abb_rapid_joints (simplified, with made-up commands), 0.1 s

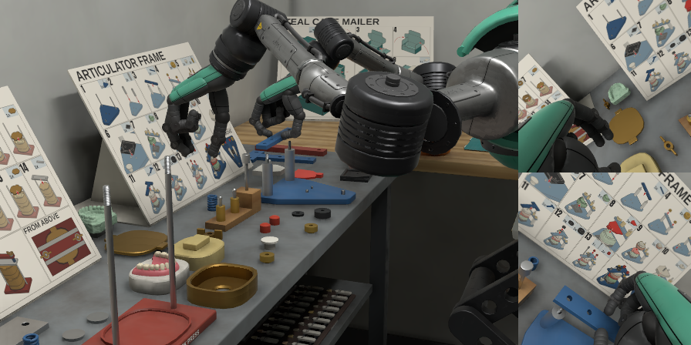R joints 68 34 -54 115 35 -99 60, 531 -84 107, 1 -1 -100, 100 -4 1, 9, tips 18 30 107, 18 62 108, 7 45 63, -10 43 56, -22 42 51. L joints 89 70 -64 118 67 -79 46, 525 256 174, 0 0 -100, -100 1 0, 28, tips 15 -26 124, 23 -69 125, 6 -68 125, -10 -40 66, -21 -39 59. Torso joints 200. Base. Camera -33 1378 479, 37 -89 -27, -93 -38 -1
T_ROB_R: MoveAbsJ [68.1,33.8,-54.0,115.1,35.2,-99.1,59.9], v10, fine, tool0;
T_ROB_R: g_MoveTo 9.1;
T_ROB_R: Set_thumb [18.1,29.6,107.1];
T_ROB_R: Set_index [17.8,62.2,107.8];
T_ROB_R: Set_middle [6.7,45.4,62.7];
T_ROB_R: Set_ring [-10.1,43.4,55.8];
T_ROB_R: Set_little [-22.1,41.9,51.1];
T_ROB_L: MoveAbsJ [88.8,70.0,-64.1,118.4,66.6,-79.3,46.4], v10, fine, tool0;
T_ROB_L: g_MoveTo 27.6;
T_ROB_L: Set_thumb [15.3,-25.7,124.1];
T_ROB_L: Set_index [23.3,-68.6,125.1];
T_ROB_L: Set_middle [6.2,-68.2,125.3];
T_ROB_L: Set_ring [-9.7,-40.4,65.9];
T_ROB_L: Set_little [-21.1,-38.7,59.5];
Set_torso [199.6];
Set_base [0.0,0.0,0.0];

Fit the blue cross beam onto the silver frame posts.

T_ROB_R: MoveAbsJ [67.9,34.0,-53.8,115.1,35.5,-98.7,59.6], v10, fine, tool0;
T_ROB_R: g_MoveTo 0.0;
T_ROB_R: Set_thumb [17.6,36.6,102.6];
T_ROB_R: Set_index [19.4,53.4,103.2];
T_ROB_R: Set_middle [6.7,44.6,63.2];
T_ROB_R: Set_ring [-10.2,43.6,55.6];
T_ROB_R: Set_little [-21.8,42.0,51.3];
T_ROB_L: g_MoveTo 28.3;
T_ROB_L: Set_thumb [14.5,-26.0,124.1];
T_ROB_L: Set_index [23.4,-68.5,125.1];
T_ROB_L: Set_middle [6.3,-68.1,125.3];
T_ROB_L: Set_ring [-9.8,-40.3,65.1];
T_ROB_L: Set_little [-21.0,-38.6,59.0];
